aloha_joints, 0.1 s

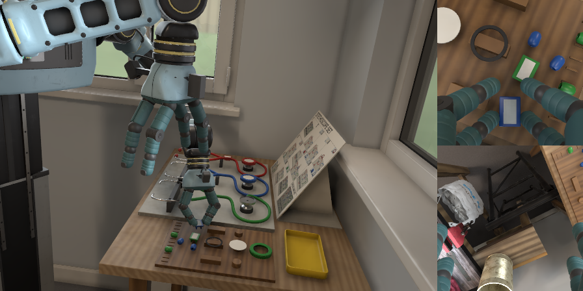R joints 81 17 -67 75 -104 107 144, 535 -69 334, 0 0 -100, 0 100 0, 112, tips 19 -66 131, 19 66 131, -19 66 131, -19 -66 131. L joints 0 57 -37 110 -134 50 -94, 402 233 33, 31 -27 -91, -66 -75 0, 18, tips 19 17 131, 19 -17 131, -19 -18 132, -19 18 132. Torso joints 845. Base. Camera 868 -474 522, -49 81 -31, 83 54 9
[0.007, 0.987, -0.638, 1.928, -2.340, 0.876, -1.636, 0.16, 0.019, 0.017, 0.131, 0.019, -0.017, 0.131, -0.019, -0.018, 0.132, -0.019, 0.018, 0.132, 1.420, 0.291, -1.166, 1.302, -1.817, 1.875, 2.514, 1.00, 0.019, -0.066, 0.131, 0.019, 0.066, 0.131, -0.019, 0.066, 0.131, -0.019, -0.066, 0.131, 0.845, 0.000, 0.000, 0.000]

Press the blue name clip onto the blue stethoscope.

[0.008, 0.994, -0.635, 1.939, -2.335, 0.882, -1.631, 0.16, 0.019, 0.017, 0.131, 0.019, -0.017, 0.131, -0.019, -0.016, 0.131, -0.019, 0.016, 0.131, 1.420, 0.291, -1.166, 1.302, -1.817, 1.875, 2.514, 1.00, 0.019, -0.066, 0.131, 0.019, 0.066, 0.131, -0.019, 0.066, 0.131, -0.019, -0.066, 0.131, 0.845, 0.000, 0.000, 0.000]
